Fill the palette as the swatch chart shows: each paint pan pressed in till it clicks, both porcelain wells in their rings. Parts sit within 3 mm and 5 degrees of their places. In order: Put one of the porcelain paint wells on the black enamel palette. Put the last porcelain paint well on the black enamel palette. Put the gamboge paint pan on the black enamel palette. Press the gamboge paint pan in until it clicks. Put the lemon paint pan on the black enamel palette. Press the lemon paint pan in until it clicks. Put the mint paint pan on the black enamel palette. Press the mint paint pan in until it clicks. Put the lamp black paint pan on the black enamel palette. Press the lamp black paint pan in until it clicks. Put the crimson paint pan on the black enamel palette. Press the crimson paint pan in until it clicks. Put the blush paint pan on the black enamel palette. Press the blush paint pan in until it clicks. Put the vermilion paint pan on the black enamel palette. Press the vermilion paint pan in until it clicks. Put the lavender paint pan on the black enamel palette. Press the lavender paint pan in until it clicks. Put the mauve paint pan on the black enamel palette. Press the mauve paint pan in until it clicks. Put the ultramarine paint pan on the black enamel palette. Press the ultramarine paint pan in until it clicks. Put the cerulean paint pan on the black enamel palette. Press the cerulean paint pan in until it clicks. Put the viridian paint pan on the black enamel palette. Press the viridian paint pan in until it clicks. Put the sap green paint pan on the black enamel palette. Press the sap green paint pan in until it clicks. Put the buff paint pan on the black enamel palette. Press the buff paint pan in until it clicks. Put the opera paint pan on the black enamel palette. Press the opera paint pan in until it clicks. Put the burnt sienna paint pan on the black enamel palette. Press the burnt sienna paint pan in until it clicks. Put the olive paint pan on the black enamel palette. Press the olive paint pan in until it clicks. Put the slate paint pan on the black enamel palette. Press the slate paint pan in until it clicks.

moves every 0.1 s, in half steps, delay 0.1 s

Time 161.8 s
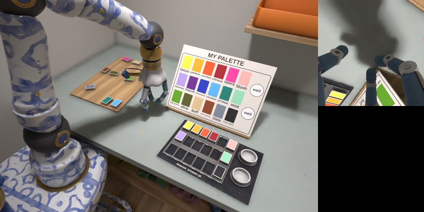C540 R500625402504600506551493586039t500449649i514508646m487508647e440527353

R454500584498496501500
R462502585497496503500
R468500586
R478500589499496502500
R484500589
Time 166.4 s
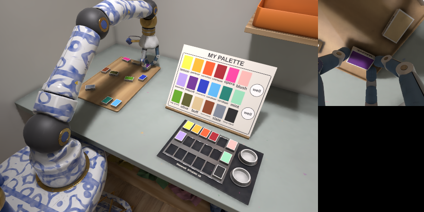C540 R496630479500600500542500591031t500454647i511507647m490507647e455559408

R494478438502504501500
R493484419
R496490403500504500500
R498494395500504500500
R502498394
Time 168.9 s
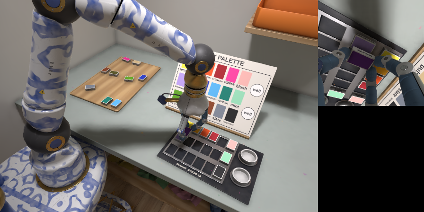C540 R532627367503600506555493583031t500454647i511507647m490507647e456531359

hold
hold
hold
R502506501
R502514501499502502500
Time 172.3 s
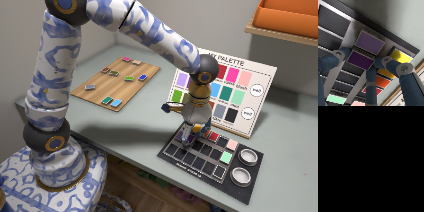C540 R534632365502600505555494584032t500454647i510508647m488507647e460532362

hold
Rt500502500
R500504500
Ri498499499
hold
R500500500
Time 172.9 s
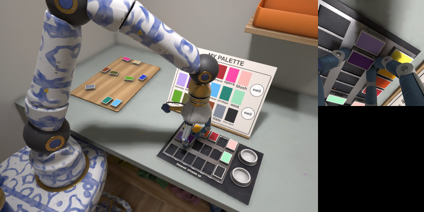C540 R534633365502600505555495584032t500454647i509508647m488507647e460532362

R500496500
R500494500
hold
hold
hold
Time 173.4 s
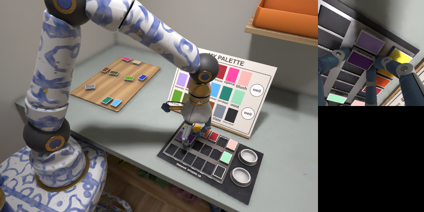C540 R534632365502600505555494584032t500454647i509508647m488507647e459532362

R498500501497498495500
R497502503497494491500
R498506501
R500506500499500498500
R500506500
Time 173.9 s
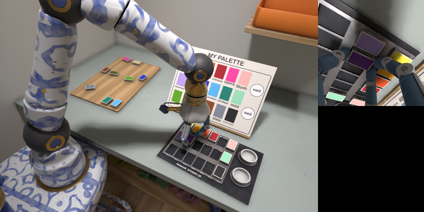C540 R533632365507600503553494585032t500454647i509508647m488507647e457531361

Rt500501500
hold
hold
R498500499i498499499
R498496499
hold
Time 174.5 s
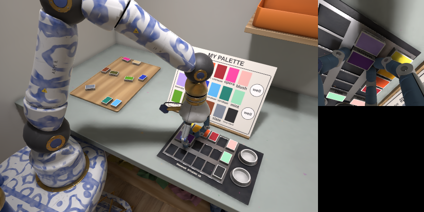C540 R533632365506600503553494585032t500454647i509508646m488507647e458531361

R500496500
hold
hold
R500502500
R500502500499498498500
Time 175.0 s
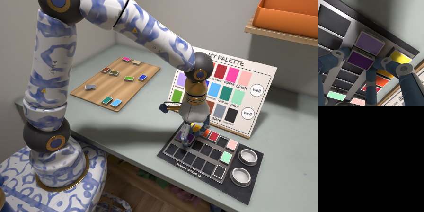C540 R533632365507600503553494585032t500454647i508508646m488507647e457531361

R500504500
R500506500
hold
R502506501t500501500
hold
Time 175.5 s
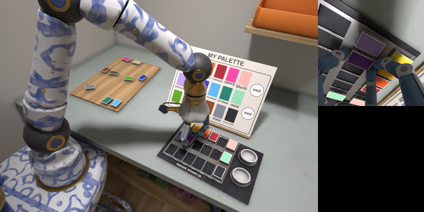C540 R533632365507600502552494585032t500454647i508508646m488507647e457531361

hold
R502502501500500500500
R502500501498500501500
R504500501493500502500
R501502502491500503500
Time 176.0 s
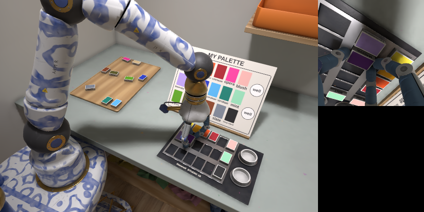C540 R534633365506600500552497585032t500453647i507508646m488507647e458532362

hold
R499502502
hold
hold
Rt500494500i503498500m498501500
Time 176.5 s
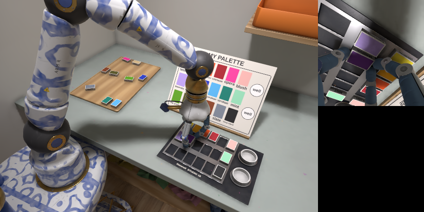C540 R534633365505600497552500585032t500453647i507508646m488507647e459532364

Rt500493500
Rt500493500i503499500
Rt500497500i503500501
Rt500501500i503501501
Rm500500499
Ri503500500
hold
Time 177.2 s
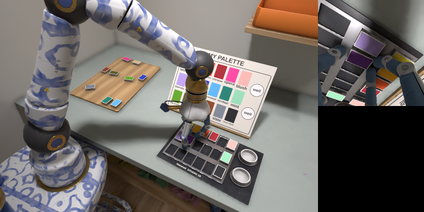C540 R534633365505600497552500585038t500448647i512507646m487508646e458532364

Ri503500500
Ri503501501
Ri503502501
hold
Ri503503502
R502500501i502503502
R501496502i502503503
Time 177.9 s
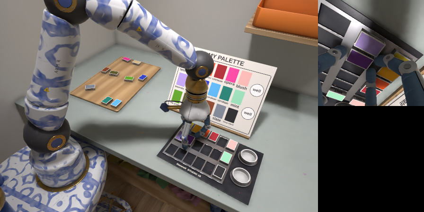C540 R534633365505600497552500585040t500448647i514508646m487508646e459532364

R503488503i501503502
R503480505502500501500i499502501
R511476514508502502500i497501499
R518480524516506503500i497499498
R519490527516506501500i499498498
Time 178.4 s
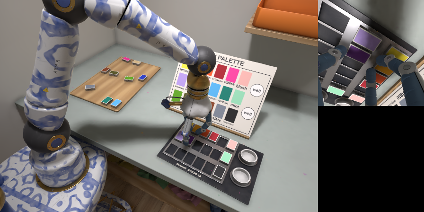C540 R535629367504600501553497585040t500448647i513510648m487508646e459532363

R515500521514502496500i500498499
R509508511
R503516503
R502520501
R499520502
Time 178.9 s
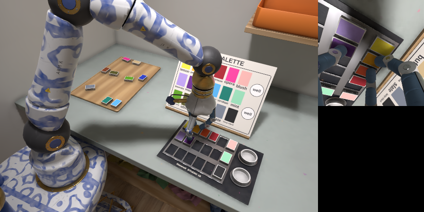C540 R538629371505600508555490583039t500448646i513508646m487508646e461533364

R499520502
Rt500498501
Rt500497502
Rt500495502
R499514502t500499502
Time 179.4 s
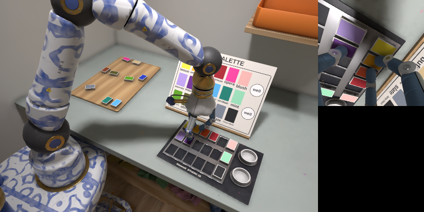C540 R538630371504600506555493583038t500449646i513508646m487508646e462534365

R500500500t500499501
R497484503
R484478512
R465480525
R443486544500498500500
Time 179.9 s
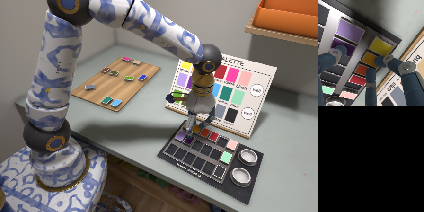C540 R537628372505600508555491583039t500448647i513508646m487508646e459532363

R427490555
R419494568499498502500
R419498574499498504500
R425500578497498503500
R428500581
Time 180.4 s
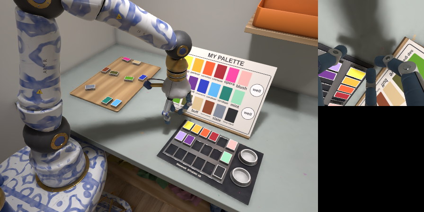C540 R518625387505600507553492584039t500448647i513508646m487508646e446528358

R434500582499498502500
R439500584499496504500
R447500586
R453500588499498504500
R459500588
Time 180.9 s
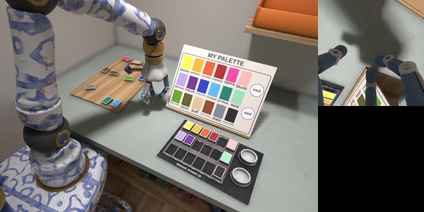C540 R500625411503600504552495585039t500448647i513508646m487508646e443528362

R464500592499498502500
R472500594499498502500
R478500596498498501500
R483502597499498502500
R490504595499498502500
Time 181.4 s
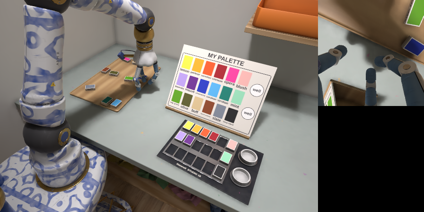C540 R493625433502600502551498586039t500448647i513508646m487508646e444532374

R496506591499496502500
R499510581
R503514559500498500500e506532550
R504514541
R503508520
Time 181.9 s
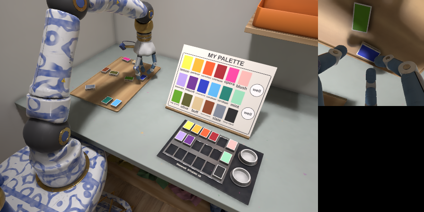C540 R492628455500600500549500587039t500448647i513508646m487508646e448541391

R502502507
hold
hold
R501506498
R501512498
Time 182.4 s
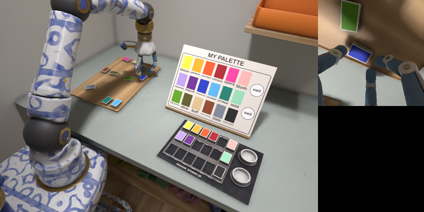C540 R492629458500600500549500587039t500448647i513508646m487508646e448543394

R500522500
R500526500
R500518500
hold
hold
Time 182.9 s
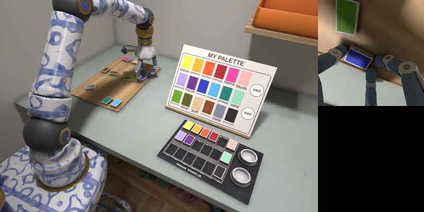C540 R492634458500600500549500587039t500448647i513508646m487508646e448544395

hold
Rt500505500i498499500m502499500
Rt500507500
Rt500507499
Rt500505499i498499500m502499500
Rt500506499i499498500
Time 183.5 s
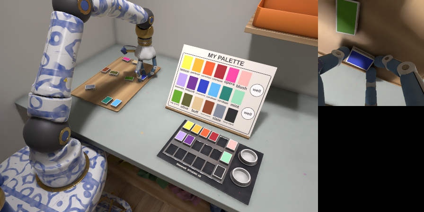C540 R492634458500600500549500587034t500454647i511508647m488507647e448544395

Rt500507499i499497500
Ri499496500m501498500
Rt500507499m501497500
Ri498495499m500496500
Ri498495498m501496499
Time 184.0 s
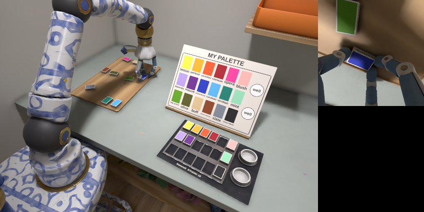C540 R492633458500600500549500587032t500455647i511507648m488508648e448544395

hold
hold
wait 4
R501486498
R499470496
R499466483
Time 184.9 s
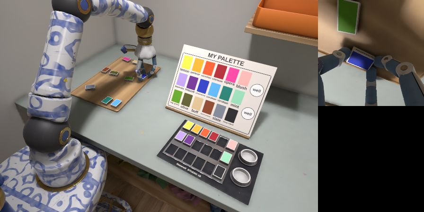C540 R492632458500600500549500587032t500455647i511507647m488507647e448543394

R498472464500502500500
R499480439
R500484423
R504490409500502500500
R508496402
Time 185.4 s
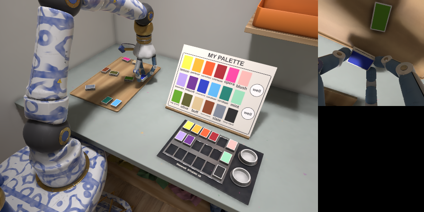C540 R492626444500600501550499587031t500455647i511507647m489507647e446536384

R515498402500502500500
R519498401
R522498404500502500500
R528500406
R534500408
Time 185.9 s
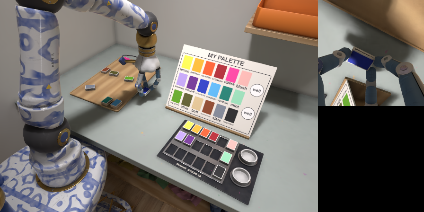C540 R497626416501600503551497586031t500456647i511507647m489507647e443528363

R540500410498502499500
R543500411498504499500
R547500412
R555500414500502500500
R559500415
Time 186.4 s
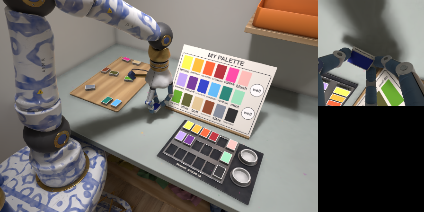C540 R509626392501600503553497585031t500456647i511506647m489507647e444527356

R564498417
R568498418498502499500
R574500420
R575504422501502498500
R576506429501502498500
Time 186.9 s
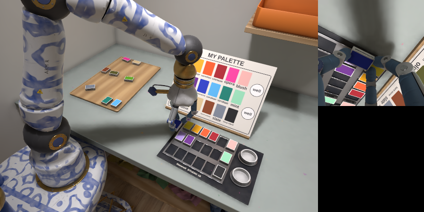C540 R527626371500600504554496584030t500456647i511506647m489507647e453530359

R568510439
R555514456499502498500
R538514472
R517508484501502498500
hold
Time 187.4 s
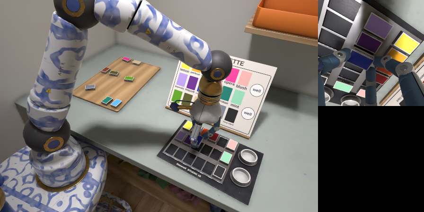C540 R540629360501600504555496584030t500457646i511506647m489506647e464534362

R500500500
hold
hold
hold
R501508502496502501500
R503514505491502503500
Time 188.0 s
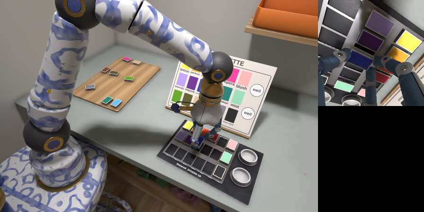C540 R540629360501600504555496583030t500457646i511506647m489506647e464534362

R503518505
R501516502
R500512500
R500508500
hold
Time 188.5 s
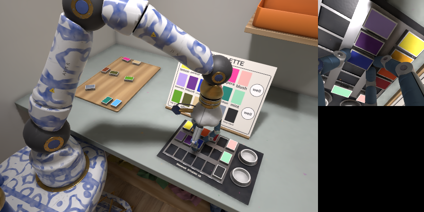C540 R540633361500600500556500583030t500457646i511506647m489506647e467536365

hold
Rt500493501i502501500m498501500
hold
Rt500493500
Rt500494500i502501500m498501500
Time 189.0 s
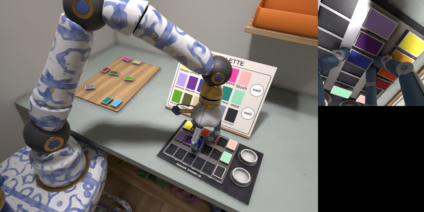C540 R540633361500600500556500583033t500453647i511506647m488506647e467536365

Ri503501501m497501501
Rt500497499
hold
hold
hold
R501498502
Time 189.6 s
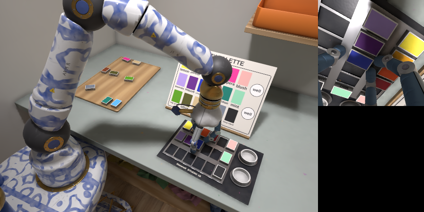C540 R540633361500600500556500583039t500446646i512507647m487507647e467536365

R503496505
Rt500502500i499500500m501500500
Ri499500500
Ri499500499
hold
Ri500501500
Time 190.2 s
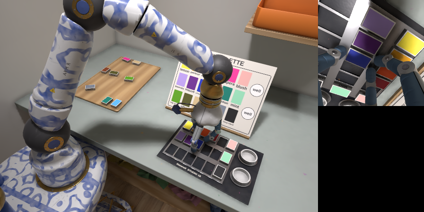C540 R541633361500600500556500583038t500448646i512507646m487507647e467536365

R500496500i501501500
R500488500
R503480505
R510476516506498495500
R516482524511498493500
R518490524512498493500
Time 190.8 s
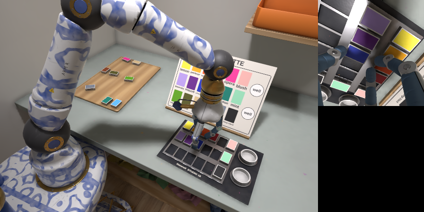C540 R542629363501600502555498583039t500448646i513508646m487507647e466535364

R515500521511500493500
R509510513
R501516502502500499500
R500520500
R500520500t500500501
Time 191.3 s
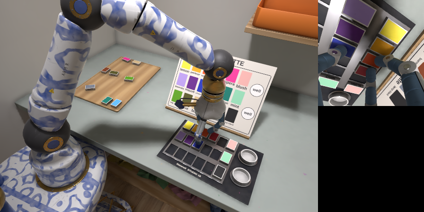C540 R544630367505600508555490583039t500448646i513508647m487507647e466535364

Rt500498502
Rt500497503
Rt500495504
Rt500494503
R500512500t500498501
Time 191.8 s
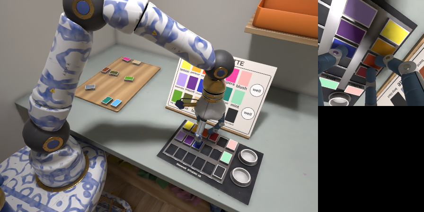C540 R544630367504600506555492583038t500449647i513508647m487507647e467536365

R500498500t500499500
R495484503
R480478511505498497500
R460480522
R439488536500498500500
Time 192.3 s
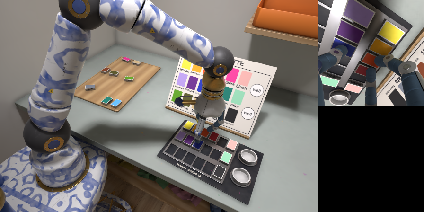C540 R543627368505600508554491583039t500448648i513508647m487507647e464534363

R424492544498498501500
R411496553497496503500
R404498555497496503500
R402498556
R399498558497498503500
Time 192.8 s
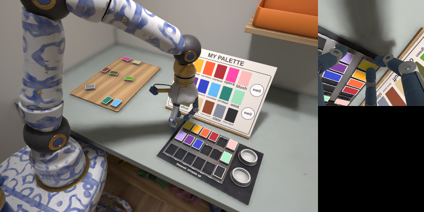C540 R520625381504600506552493585039t500448648i513508647m487507647e445527355

R401500558497498503500
R402500556497496503500
R402500556498496506500
R401500558498498506500
R401502558497498503500
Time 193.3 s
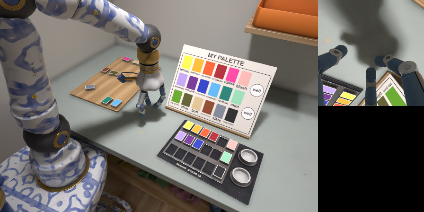C540 R494625396503600503550496586039t500448648i513508647m487507647e436526347

R402502556497496503500
R411506553
R424510544498498506500
R445514532499498504500
R464514523499498504500
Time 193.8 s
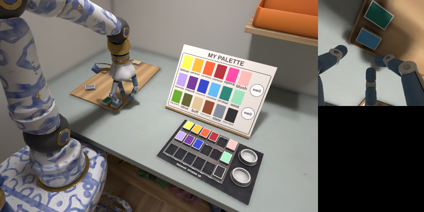C540 R471627409501600500548499588039t500448648i513508647m487507647e434526347

R482508511
hold
hold
hold
hold
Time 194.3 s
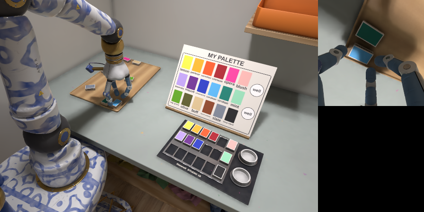C540 R468629411500600500548500588039t500448648i513508647m487507647e434526348

R502506501
R504512501500498500500
R502520501
R500526500
R500518500
